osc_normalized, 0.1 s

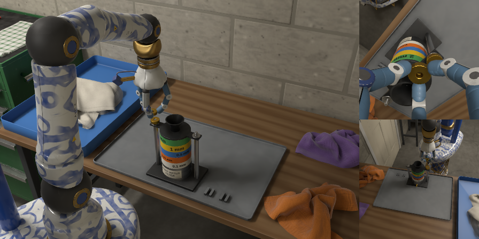R 395 145 248, 0 0 -100, 80 60 0, 22, tips 0 -19 146, 17 10 146, -16 9 146. Base. Camera -129 -690 912, 49 65 -58, 79 -61 -3

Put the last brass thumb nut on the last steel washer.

[0.085, -0.119, 0.021, -0.005, 0.002, -0.082, 0.89, 0.000, 0.000, 0.000, 0.000, 0.000, 0.000, 0.000, 0.000, 0.000, 0.000, 0.000, 0.000]
